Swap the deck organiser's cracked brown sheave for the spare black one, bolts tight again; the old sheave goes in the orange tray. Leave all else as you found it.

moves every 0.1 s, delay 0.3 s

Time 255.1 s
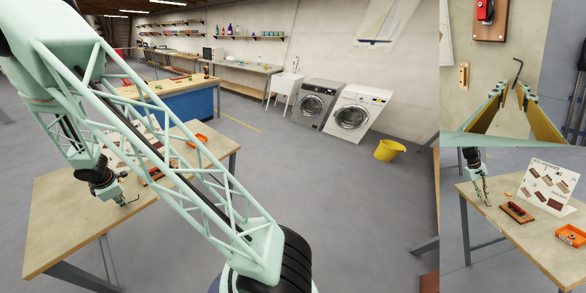C538 R369680364484597519563525427024e428491326

R525471485494500494540
R534471481492500493540
R538471479491500493500
R537472480491500493500
R530479484492500493500
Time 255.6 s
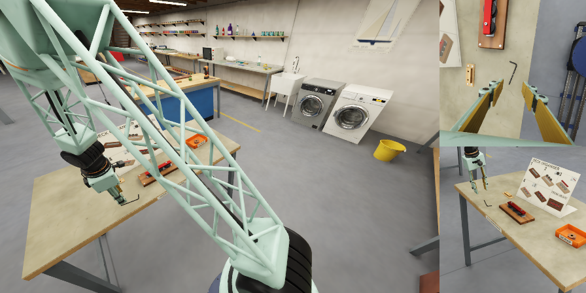C538 R377662359488598514564519426064e441477320

R521486489494500494500
R512492493496500495500
R506496496
R502499499498500498500
hold
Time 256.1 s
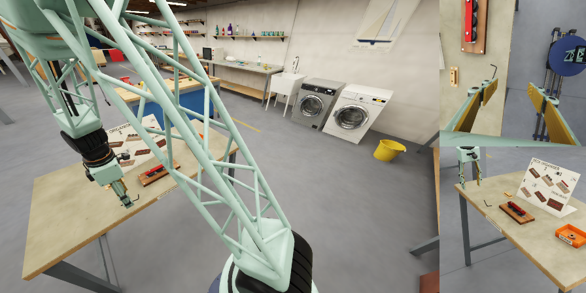C538 R394649350497600502565504424090e455467316

hold
hold
hold
hold
hold
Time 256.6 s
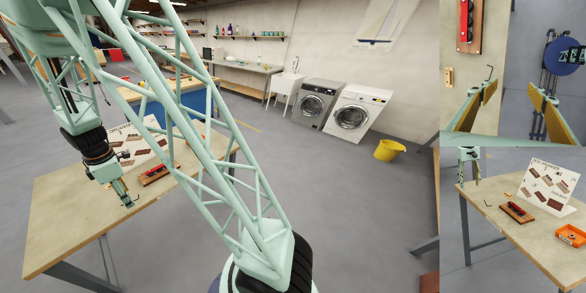C538 R396648349500600500566500425090e456467316

hold
hold
hold
hold
hold
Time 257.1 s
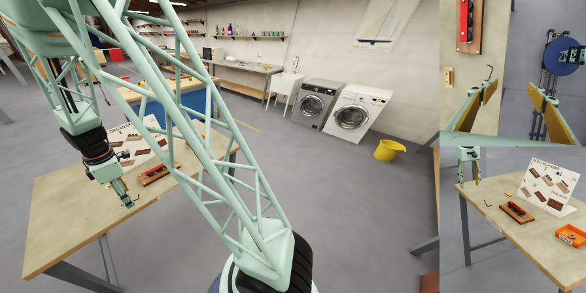C538 R396648349500600500566500425090e456467317

hold
hold
hold
hold
hold
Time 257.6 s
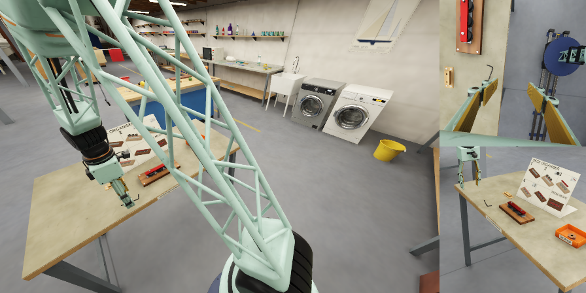C538 R396648349500600500566500425090e456467317

done
